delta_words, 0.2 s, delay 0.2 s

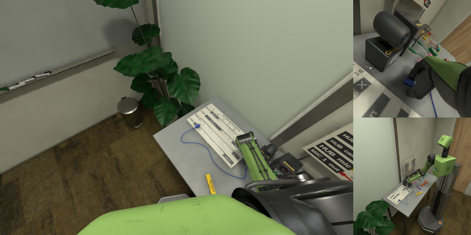R 402 836 218, 0 100 1, 70 1 -71, 31, tips 14 24 124, 24 70 126, 6 70 125, -10 40 66. Base. Head -9 57. Camera 845, 0 84 54, 100 0 0

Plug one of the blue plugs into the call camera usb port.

R away 3 tipnear 3 cw 2 open 1t499500500i500500500m500500500r500500500 B500500500 E501500
